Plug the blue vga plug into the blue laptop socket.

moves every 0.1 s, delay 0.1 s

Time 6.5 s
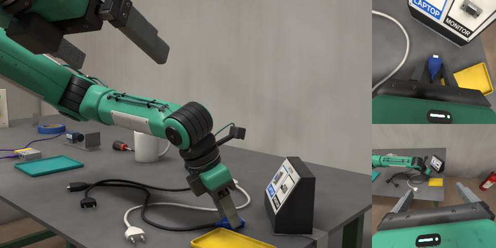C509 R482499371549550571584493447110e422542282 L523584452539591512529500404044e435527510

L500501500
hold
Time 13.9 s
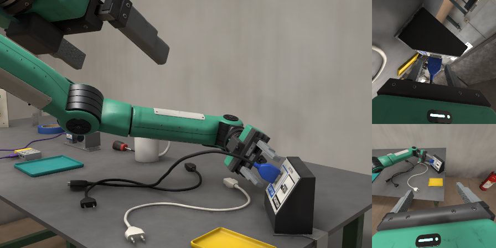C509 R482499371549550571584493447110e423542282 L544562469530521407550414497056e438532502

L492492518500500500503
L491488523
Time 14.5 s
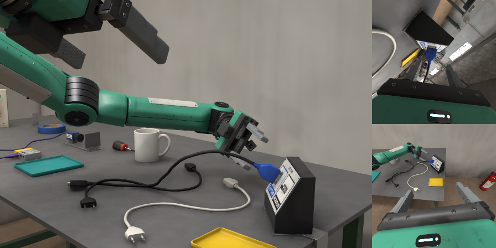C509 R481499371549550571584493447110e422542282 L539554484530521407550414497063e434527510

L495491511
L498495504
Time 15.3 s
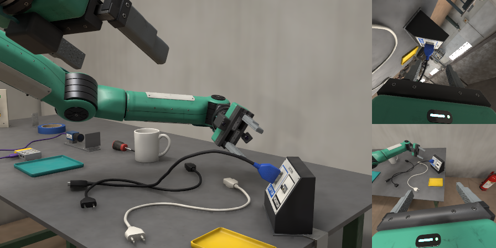C509 R482499371549550571584493447110e422542281 L538552487530521407550414497063e434526512

hold
hold
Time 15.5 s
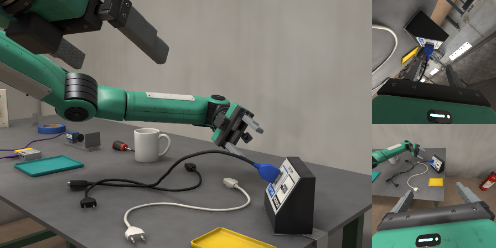C509 R482499371549550571584493447110e422542281 L538552487530521407550414497063e434526512

hold
hold
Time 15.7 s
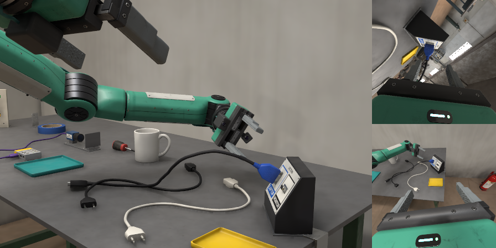C509 R482499371549550571584493447110e422542281 L538552487530521407550414497063e434526512

hold
hold
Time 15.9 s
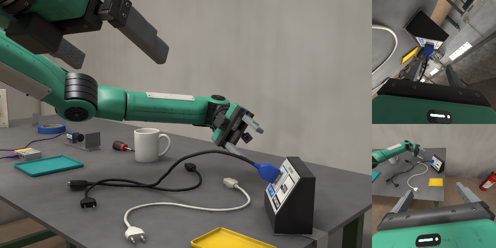C509 R482499371549550571584493447110e422542281 L538552487530521407550414497063e434526512

hold
hold
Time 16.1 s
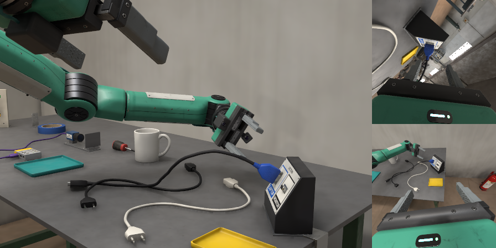C509 R482499371549550571584493447110e422542281 L538552487530521407550414497063e434526512

hold
hold
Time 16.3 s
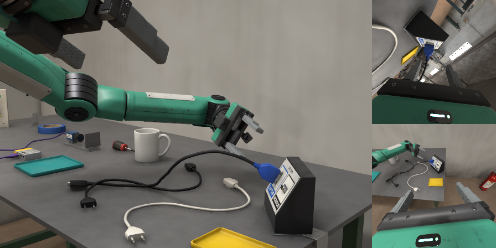C509 R482499371549550571584493447110e422542282 L538552487530521407550414497063e434526512

done
